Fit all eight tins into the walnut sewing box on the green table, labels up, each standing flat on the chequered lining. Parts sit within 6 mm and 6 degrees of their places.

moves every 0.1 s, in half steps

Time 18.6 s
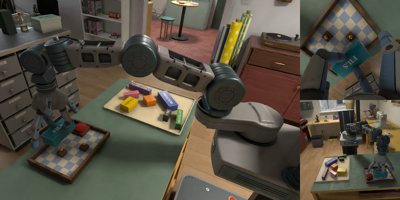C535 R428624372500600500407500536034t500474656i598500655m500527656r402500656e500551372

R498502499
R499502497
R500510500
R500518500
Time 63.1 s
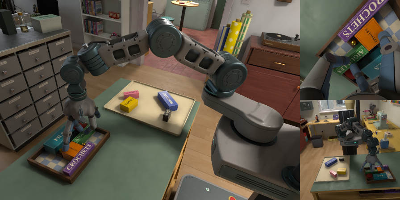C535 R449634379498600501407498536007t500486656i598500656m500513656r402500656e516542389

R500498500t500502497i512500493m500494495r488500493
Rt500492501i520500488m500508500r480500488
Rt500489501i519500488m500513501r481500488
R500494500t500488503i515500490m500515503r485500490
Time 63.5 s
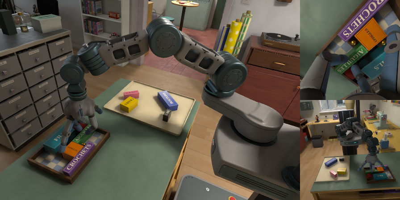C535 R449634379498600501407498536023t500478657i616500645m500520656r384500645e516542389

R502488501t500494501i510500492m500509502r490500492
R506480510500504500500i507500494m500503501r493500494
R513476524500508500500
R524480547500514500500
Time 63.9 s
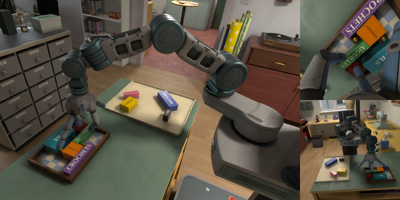C535 R450629382498600501408498539032t500475657i624500638m500526658r376500639e518539391

R532488567500518500500e533482543
R545496591498526499500
R555500607498532499500
R557500615498534499500
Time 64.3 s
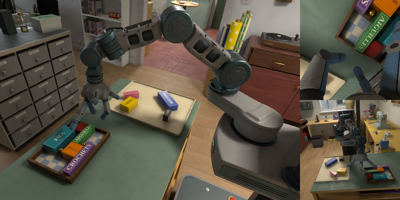C535 R460629402498600501418498557032t500475657i624500638m500526658r376500638e526535401

R557500615498532499500
R558500618499532497500
R558500618501534498500e546490560
R559500616501534498500
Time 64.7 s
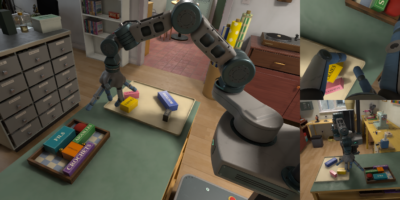C535 R472629426499600501434499575032t500475657i624500638m500526658r376500638e535531415

R557502615500534500500
R556506614498534499500
R554510609499532497500
R546510592501526498500
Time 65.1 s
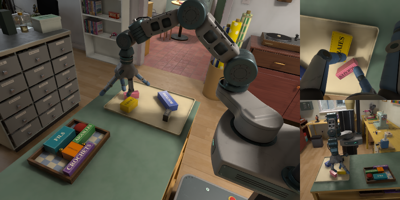C535 R484630449500600500453500588032t500475657i624500638m500526658r376500638e543530427

R535512570500520500500
R524510547500514500500
R515508528500508500500
R505504512
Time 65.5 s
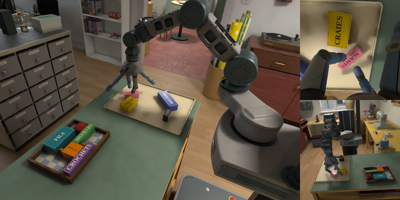C535 R489632458500600500461500592032t500475657i624500638m500526658r376500638e546531432

hold
hold
hold
R501510498501502498500t500505500m500494500
R500520500
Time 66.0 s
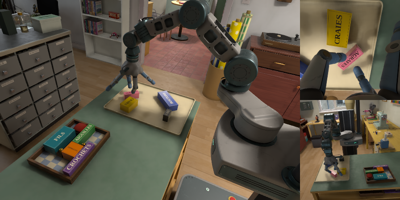C535 R489633458500600500461500592030t500475657i624500638m500525658r376500638e545531432

R500520500t500505500
R500512500t500505500m500494500
Rt500505500m500494500
Rt500505500m500494500
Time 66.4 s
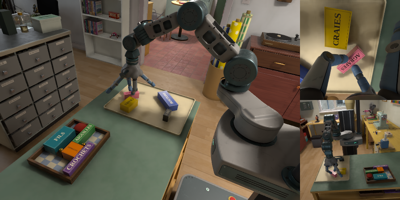C535 R489636458500600500462500592018t500481658i624500638m500519658r376500638e544533433

Rt500503498m500494497
Rt500504497i498500502m500492495r502500502
Rt500507497i496500503m500489495r504500503
Ri496500504r504500504
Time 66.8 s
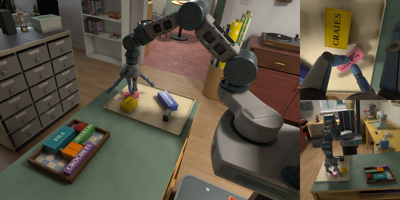C535 R489636458500600500462500592012t500484656i623500640m500515657r377500640e544533433

Rt500506499i496500503m500491497r504500503
Rt500505498i494500505m500492496r506500505
Rm500491495
Rt500506497i493500505m500490495r507500505
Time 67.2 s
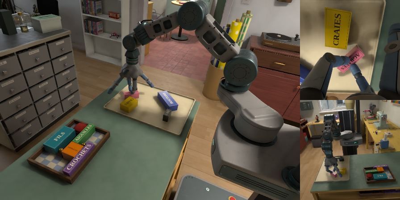C535 R489635458500600500462500592007t500486657i616500645m500513656r384500645e544533433

Rt500507496m500489494
Rt500508496i495500503m500487493r505500503
R500500500i494500504m500486492r506500504
R500492500t500509495i494500504m500485492r506500504e509502500
R500480500t500510495i494500504m500484491r506500504
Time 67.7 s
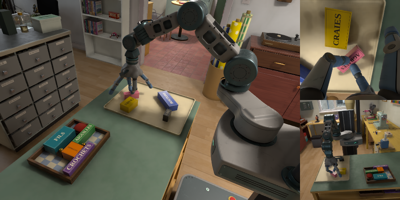C535 R488635458501600500462500592007t500486656i608500650m500513656r392500650e545533433

R501466498t500511494i495500503m500483490r505500503
R494456490500496500500t500512494i496500502m500482489r504500502
R486454478500494500500t500512493i496500502m500481488r504500502
R475456456500490500500t500513493i496500502m500480488r504500502
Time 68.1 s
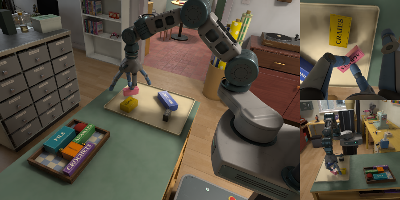C535 R487627456500600500460500592007t500486656i603500653m500513656r397500653e547529431

R464462438500484500500i496500502r505500502
R450478415500476500500
R440490399500472500500i497500502
R438498390500472500500
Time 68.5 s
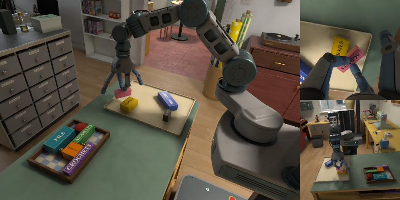C535 R478621440500600500446500584007t500486656i599500655m500513657r402500655e541528422

R436500389500472500500
R438500390500470500500e455520447
R435500391500470500500
R438500390500470500500
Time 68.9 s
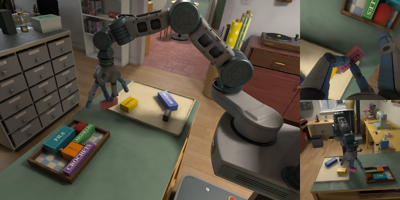C535 R464621416500600501430500571007t500486656i598500656m500513657r402500655e532531411

R436500389499472502500
R436502389499472502500
R437502391500470500500
R438504394500470500500
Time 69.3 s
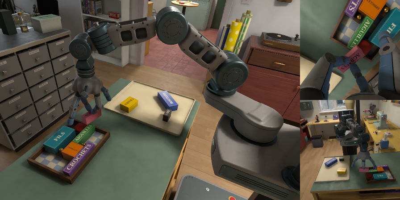C535 R451622393500600500416500555007t500486656i598500656m500513657r402500655e520536397

R441504398500474500500e449546435
R451506414499478502500
R462508432499482502500
R475506456499488502500
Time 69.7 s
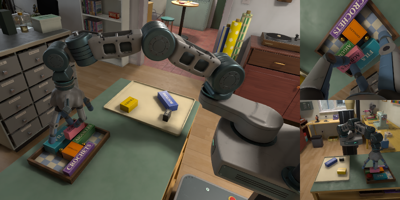C535 R441623375500600500408500540007t500486656i598500656m500513657r402500655e511544385

R486504473500492500500
R494502490
hold
hold
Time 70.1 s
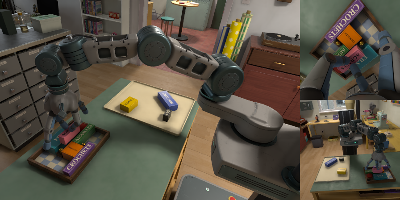C535 R438624371500600500407500536007t500486656i598500656m500513657r402500655e509546382

hold
R502502501501500503500
R502506501503500504500
R502510501
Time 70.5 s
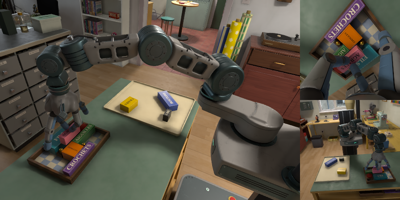C535 R439624372499600501407499536007t500486656i598500656m500513657r402500655e509546382

R500516500
R498524499
R500530500
R500530500
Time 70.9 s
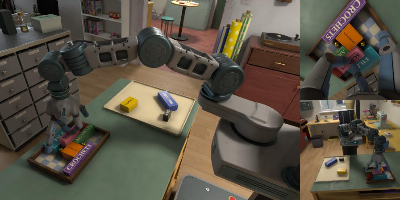C535 R439629372499600501407498537007t500486656i598500656m500513657r402500655e509548382

R500526500
R500520500
R500514500
hold
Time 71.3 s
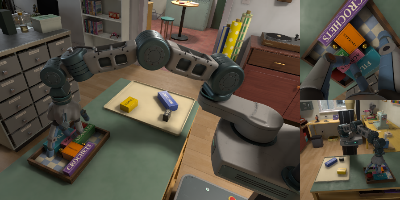C535 R439634372499600501407498536007t500486656i598500656m500513657r402500655e508550382

hold
hold
Rt500511494i503500498m500482489r498500499
R500498500t500502497i512500493m500494495r488500494
Rt500492501i521500486m500508500r483500490
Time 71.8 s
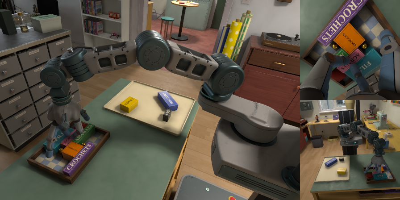C535 R438634372499600501407498536008t500486656i604500653m500513656r397500653e508550382

R500496500t500489501i520500486m500513501r478500485
R500494500t500488502i514500490m500515502r483500488
R502488501t500494501i509500493m500509502r489500491
R513480506m500503501
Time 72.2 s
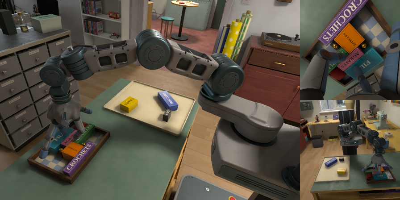C535 R439632372499600501407498536032t500474657i622500640m500526657r377500639e508549382

R527476513i503500497
R548482525
R568492538
R593496550499502497500e575448552
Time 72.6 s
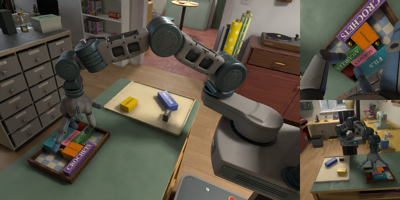C535 R450629378498600502407498536032t500475658i624500638m500526658r376500638e516541387

R614498558e590444557
R623498562e595444555
R623498562
R622500564499502497500
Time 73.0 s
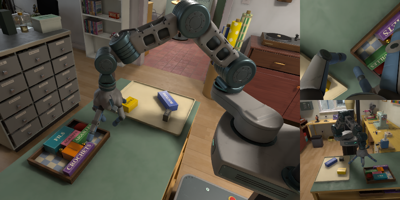C535 R475629390499600501407498537032t500475658i624500638m500526658r376500638e535529398

R622500564
R622500564
R623500562
R623502562499502497500
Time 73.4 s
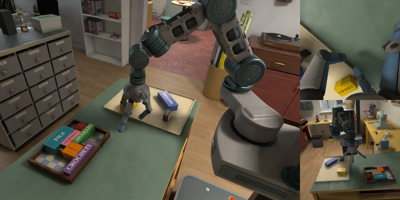C535 R501629404499600501408499538032t500475658i624500638m500526658r376500638e555519407

R623502562
R620506561
R614508558499502497500
R596510549
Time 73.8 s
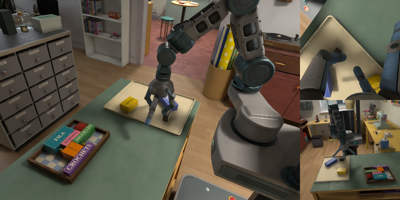C535 R525630416499600500408499540032t500475658i624500638m500525658r376500638e573513413

R576512540
R549512526e537500507
R530508517e522504504
R514504507e508500502
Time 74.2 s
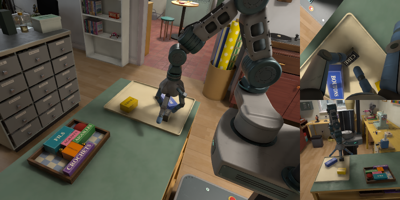C535 R535632421500600500408500540032t500475658i624500638m500525658r376500638e581512415

hold
hold
hold
R498510499t500505500m500494500
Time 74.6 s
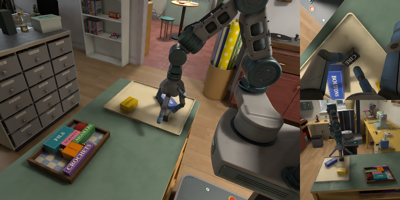C535 R535632421500600500408500540032t500475658i624500638m500525658r376500638e581512415

R498520499
R498520499t500505500m500494500
R500512500t500505500m500494500
R500504500t500505500m500494500
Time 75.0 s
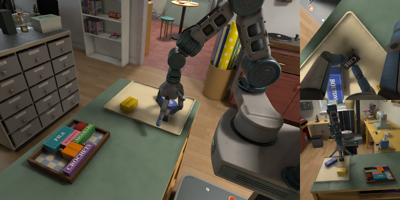C535 R535636421500600500408500540018t500481658i624500638m500518658r376500638e578513415

Rt500505500m500494500
Rt500503498m500494497
Rt500505497i498500502m500492495r502500502
Rt500508496i496500503m500489494r504500503
Ri496500504m500490496r504500504
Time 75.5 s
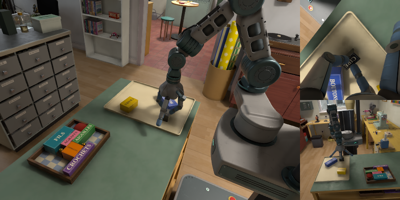C535 R535635421500600500408500540008t500486656i623500639m500513656r377500640e579513415

Ri496500504m500492497r504500504
Rt500505498i493500505m500491496r507500505
Rt500506497i495500504m500490495r505500504
Rt500507497i496500503m500489495r504500503
